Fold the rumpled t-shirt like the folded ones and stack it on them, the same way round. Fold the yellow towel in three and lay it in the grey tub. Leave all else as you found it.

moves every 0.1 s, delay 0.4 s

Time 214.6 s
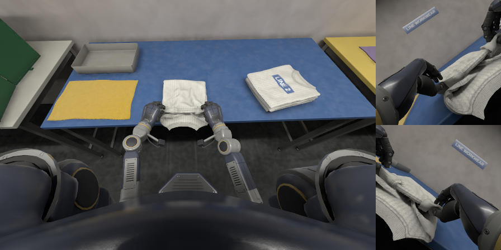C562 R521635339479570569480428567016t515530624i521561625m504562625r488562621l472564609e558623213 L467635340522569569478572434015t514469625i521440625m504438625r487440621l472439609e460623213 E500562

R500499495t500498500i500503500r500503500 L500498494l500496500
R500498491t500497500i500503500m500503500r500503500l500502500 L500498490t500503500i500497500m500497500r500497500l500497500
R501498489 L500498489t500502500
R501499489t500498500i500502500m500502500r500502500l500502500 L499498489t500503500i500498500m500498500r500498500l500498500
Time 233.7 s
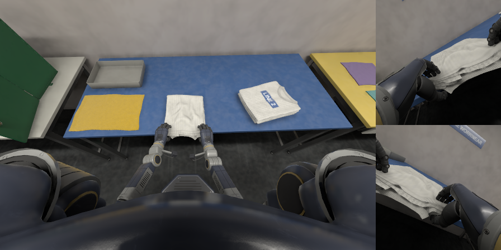C562 R520683331480578560500439579046t515517624i521577625m504578625r488577622l473579609e549624214 L471682330519584551500552414052t515486625i521419626m504418625r487420622l472419609e441624213 E500562

R500501497503500500500t504538486i499479495m500488497r500495500 L500501497503500500500t500495499i500504500m500505500r500503500l500502500
R500501497503500500500t503528489m500489497r500495500l500496500 L500503497503500500500t499510503i500497501m500501501r500500499l500499500
R500501497503500500500t501510497i500490498m500492499r500493500l500494500 L500503497503500500500t498518504i500493501m500499500r500498500l500497500
R500502497503500500500t500503500i500492499m500495500 L500502496503500500500i500495501m500501500r501500500l500499500
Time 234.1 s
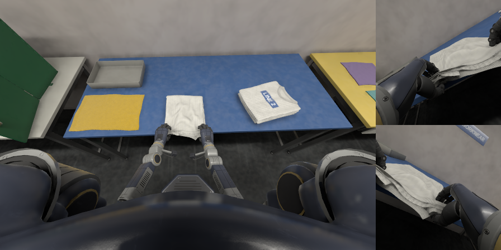C562 R520683330480578559500440580027t516530622i521570624m504574625r488573622l473574609e549624214 L471682329519584551500552415019t517463620i521433624m504426624r487426622l472425609e440623213 E500562

R500502497503500500500t499497502i500495499m500498500r500497500l500498500 L500502496503500500500i500496501m500502500r500501500
R500502496502500500500t498488505i500500501m500501501r500501500l500502500 L500501496504500500500t500500501i500501501m500504501r500503500l500503500
R501502496502500500500t498482505i500504501m500503501r500502500l500504500 L501501496504500500500t500492499i500503499m500502499r500505500l500505500
R501501497503500500500t499484504i501503501m500501501r500501499l500502500 L500501496503500500500t502476494i499512497m500506498r500505500
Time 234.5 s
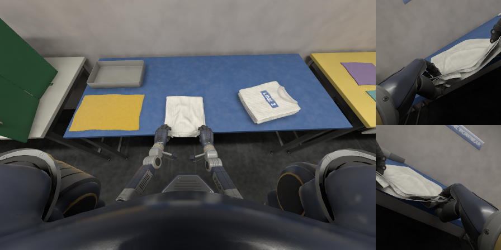C562 R520682330480574564500435576006t517544619i521565624m504566624r488567622l473568609e550624213 L471683328519581556500557418038t515479624i521427625m504425625r488425622l472424609e438623213 E500562

R500500498504500500500i501503501 L500501497504500500500t504462485i499520494m500511496r500505500l500504500
R500500498505500500500t500498500i500500501m500498500r500498499l500499500 L500501497506500500500t504463483i499521494m500512497
R500500497505500500500t500501500i500499500m500498500r500498500 L500502496506500500500t503476488m500511497r500504500l500504500
R500500498505500500500m500499500r500497500l500497500 L500503496505500500500t502485493i500516495m500508498r500504500l500504500
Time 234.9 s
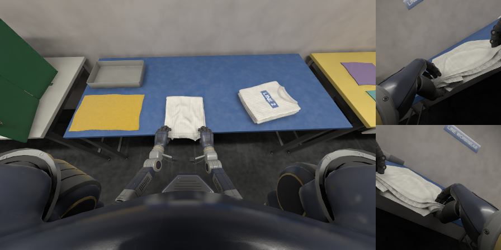C562 R520683328481572567500432573025t515528624i521567625m504569625r488569622l473571609e551624213 L471683327519578560500561421027t515471623i521431625m504427625r488429622l472428609e436623213 E500562

R500500498505500500500t501511498i500494498m500497499r500494500l500494500 L500503496505500500500t501490496i500516496m500507499r500505500l500504500
R500499498506500500500t502522493i499488497m500494498 L501502496505500500500t500494498i500513497m500506499l500503500
R500500497505500500500t503533486i499482494m500491497 L501502496505500500500t500497500i500511498r500504499l500503500
R500501497505500500500t504531484i499482493m500490496r500497500l500497500 L501502496505500500500t500498500i500510498m500505499r500504499
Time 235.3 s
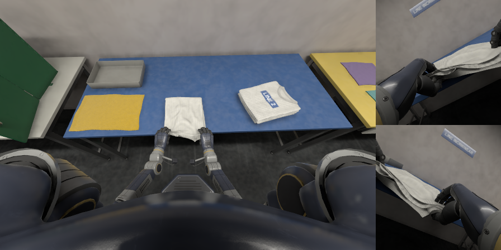C562 R520683328481567572500427568026t515526624i521567625m504568625r488567621l473569609e551624215 L471682327518572567500568427005t517453618i520433624m504432624r487433622l472432609e434623214 E500562

R500501497505500500500t503523489i499483494r500497500 L500502497506500500500t500498500i500508498r500504499l500502500
R501501497505500500500t503520490i500484494m501493497r500496500l499497500 L500502497506500500500t500495499i499509498r500504500
R501501498505500500500t502519491m501493498r500496500 L501501497505500500500t500492497i499510497m500505499l500502500
R500501498504500500500t502514494i500485496r500496500l500497500 L501501497505500500500t500492497r500503500
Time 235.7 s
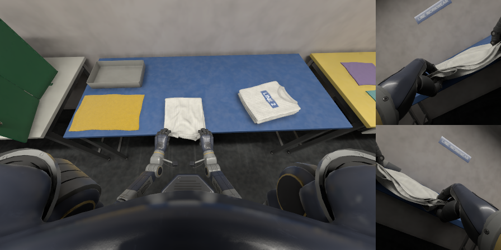C562 R520682327480559578500420561004t516543620i520561624m504562624r487563622l473563609e551625216 L471682325518565574500575434007t517457620i521436625m504434624r487436622l472436609e434623215 E500562

R500501498502500500500t500509497i499489497m500495499 Lt500495498i500509498r501504499
Rt500504499i499491498m500496499r500496499l500498500 Lt500498499i500507498m500503499
Rt499502500i499493498m500497500r500496499l500498500 Lt500500501i500506498l501501500
Rt499500501i499495499m500498500 Lt500502501i500504499m500502500r500503499
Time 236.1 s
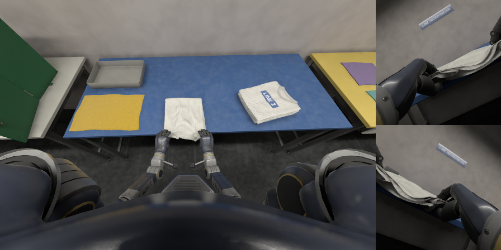C562 R520682326481554582500417555004t517543620i522562625m504562624r487561622l472561609e552626218 L471682324518559579500580440006t516457621i520437625m504435625r487438623l472438609e434624217 E500562

Rt499499501r501496499 Lt499503501i500503499
Rt499499501i500497500m500499500 Li500502500
Rt499499500l500499500 Lt499502501i500501500m500501500
Rr500496499 Lt500502501
